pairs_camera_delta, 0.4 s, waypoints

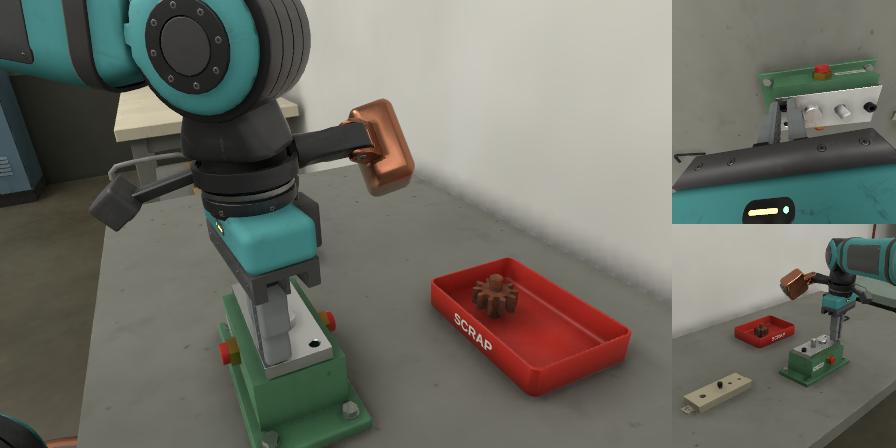R -51 93 365, 6 91 42, -48 -34 81, 11. Camera 323, -7 -91 -42

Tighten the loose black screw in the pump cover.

position x=+0 y=+0 z=+0 rotation rx=+3.9 ry=+54.6 rz=+25.2 grip=-11
